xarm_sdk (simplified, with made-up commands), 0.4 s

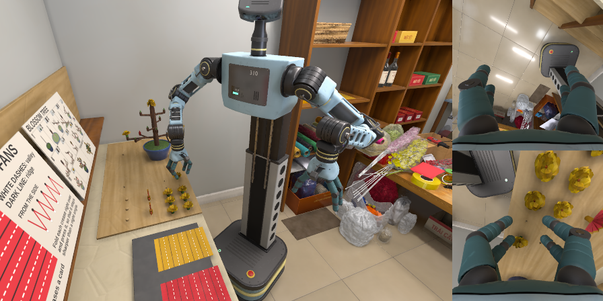R 300 -243 108, -1 0 -100, 99 -17 -1, 45, tips 19 -31 131, 19 30 131, -19 30 131, -19 -30 131. L 260 397 286, 0 0 -100, 0 -100 0, 112, tips 19 66 131, 19 -66 131, -19 -66 131, -19 66 131. Base. Camera 897 556 751, -68 -57 -47, -65 76 2
right.set_servo_cartesian([299.7, -242.5, 108.2, -179.4, 0.1, 80.2])
right.set_gripper_position(339)
right.move_thumb(18.6, -30.6, 130.7)
right.move_index(18.6, 30.2, 130.8)
right.move_middle(-18.6, 29.9, 130.7)
right.move_ring(-18.6, -30.0, 130.9)
left.set_servo_cartesian([259.7, 397.3, 286.2, 180.0, 0.1, 0.0])
left.set_gripper_position(850)
left.move_thumb(18.6, 66.1, 131.0)
left.move_index(18.6, -66.1, 131.0)
left.move_middle(-18.6, -66.1, 131.0)
left.move_ring(-18.6, 66.1, 131.0)
base.move(0.0, 0.0, 0.0)

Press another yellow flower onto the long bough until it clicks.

right.set_servo_cartesian([323.2, -213.7, 75.7, -180.0, 0.3, 76.7])
right.set_gripper_position(338)
right.move_thumb(18.6, -30.4, 130.7)
right.move_index(18.6, 30.7, 130.6)
right.move_middle(-18.6, 29.7, 130.7)
right.move_ring(-18.6, -30.6, 130.9)
left.set_servo_cartesian([260.2, 397.8, 285.7, 179.9, 0.2, 0.0])
base.move(-0.1, -0.1, 0.0)
